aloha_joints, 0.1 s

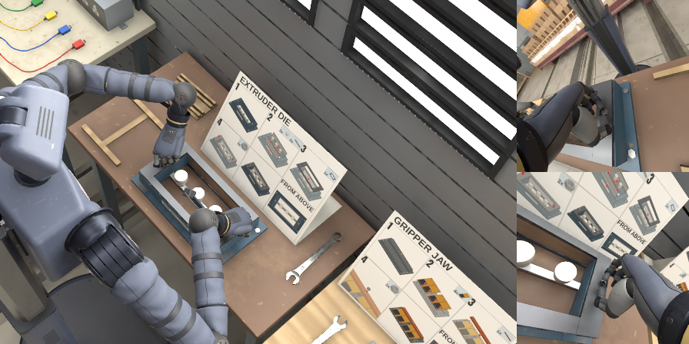R joints 11 48 -40 129 12 -82 63, 425 -203 923, 0 1 -100, 99 -15 0, 6, tips 18 32 106, 18 61 108, 7 45 63, -10 43 56, -22 42 51. L joints 55 25 -71 83 95 -97 -101, 426 96 922, 1 -1 -100, 91 41 0, 5, tips 18 -33 106, 18 -60 107, 7 -45 62, -10 -42 56, -22 -42 51. Torso joints 799. Base. Camera -144 -776 2677, 37 33 -87, 74 -67 6
[0.967, 0.438, -1.231, 1.457, 1.651, -1.699, -1.757, 0.05, 0.018, -0.033, 0.106, 0.018, -0.060, 0.107, 0.007, -0.045, 0.062, -0.010, -0.042, 0.056, -0.022, -0.042, 0.051, 0.196, 0.836, -0.701, 2.254, 0.201, -1.423, 1.101, 0.06, 0.018, 0.032, 0.106, 0.018, 0.061, 0.108, 0.007, 0.045, 0.063, -0.010, 0.043, 0.056, -0.022, 0.042, 0.051, 0.799, 0.000, 0.000, 0.000]

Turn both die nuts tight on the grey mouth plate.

[0.998, 0.385, -1.270, 1.415, 1.642, -1.793, -1.895, 0.00, 0.018, -0.038, 0.103, 0.019, -0.053, 0.104, 0.007, -0.045, 0.062, -0.010, -0.041, 0.056, -0.021, -0.041, 0.052, 0.196, 0.736, -0.701, 2.250, 0.089, -1.607, 1.220, 0.00, 0.018, 0.039, 0.103, 0.019, 0.053, 0.104, 0.007, 0.044, 0.063, -0.010, 0.044, 0.056, -0.021, 0.041, 0.052, 0.800, 0.000, 0.000, 0.000]
